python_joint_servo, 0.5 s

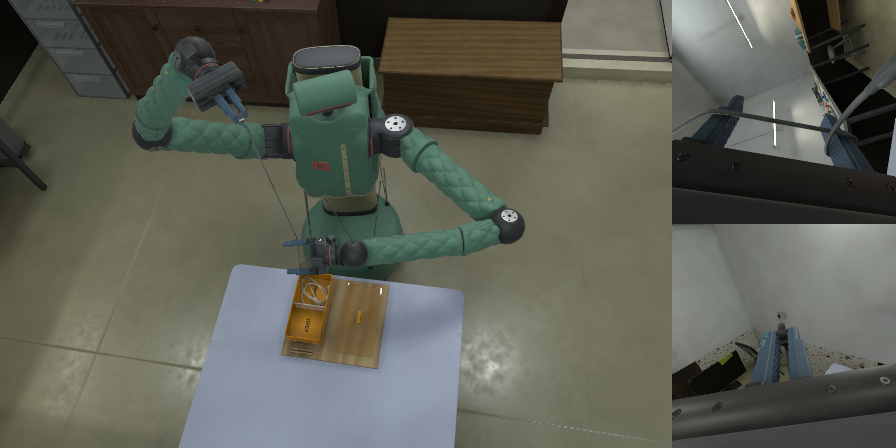R joints 145 30 -76 71 94 -57 27, 655 -74 1087, 82 58 -1, 58 -82 0, 11. L joints 94 43 -85 124 -28 8 -1, 616 -108 370, 4 -100 0, 58 2 -81, 87. Torso joints 460. Base. Camera 1395 239 1889, -51 -11 -85, -3 99 -11
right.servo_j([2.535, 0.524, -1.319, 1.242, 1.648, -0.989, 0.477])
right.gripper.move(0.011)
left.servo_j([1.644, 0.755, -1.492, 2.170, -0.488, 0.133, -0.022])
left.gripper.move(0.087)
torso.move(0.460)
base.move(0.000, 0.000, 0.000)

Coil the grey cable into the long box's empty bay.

right.servo_j([2.530, 0.533, -1.332, 1.262, 1.632, -0.971, 0.493])
right.gripper.move(0.000)
left.servo_j([1.627, 0.754, -1.475, 2.172, -0.566, 0.137, -0.110])
left.gripper.move(0.089)
